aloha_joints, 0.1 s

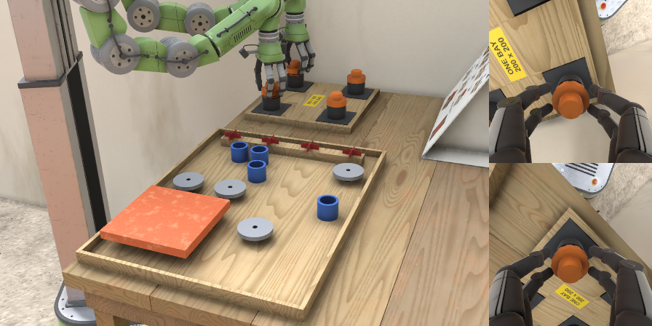R joints -30 10 52 53 117 152 38, 504 46 884, 0 0 -100, -31 95 0, 57, tips 18 -36 146, 18 37 147, -18 36 146, -18 -36 146. L joints 3 17 49 45 123 144 72, 597 231 887, 0 0 -100, -67 74 0, 57, tips 18 36 146, 18 -37 146, -18 -36 147, -18 36 146. Torso joints 671. Base. Camera 425 -1656 1515, -1 89 -46, 100 -2 -5
[0.060, 0.303, 0.859, 0.777, 2.145, 2.513, 1.255, 0.45, 0.018, 0.036, 0.146, 0.018, -0.037, 0.146, -0.018, -0.036, 0.147, -0.018, 0.036, 0.146, -0.518, 0.173, 0.904, 0.917, 2.038, 2.647, 0.669, 0.45, 0.018, -0.036, 0.146, 0.018, 0.037, 0.147, -0.018, 0.036, 0.146, -0.018, -0.036, 0.146, 0.671, 0.000, 0.000, 0.000]

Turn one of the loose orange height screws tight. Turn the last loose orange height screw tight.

[0.060, 0.333, 0.769, 0.865, 2.093, 2.580, 1.665, 0.45, 0.018, 0.035, 0.146, 0.018, -0.035, 0.146, -0.018, -0.035, 0.147, -0.018, 0.034, 0.146, -0.516, 0.146, 0.978, 0.846, 2.087, 2.588, 0.311, 0.45, 0.018, -0.035, 0.146, 0.018, 0.035, 0.147, -0.018, 0.035, 0.146, -0.018, -0.035, 0.146, 0.671, 0.000, 0.000, 0.000]
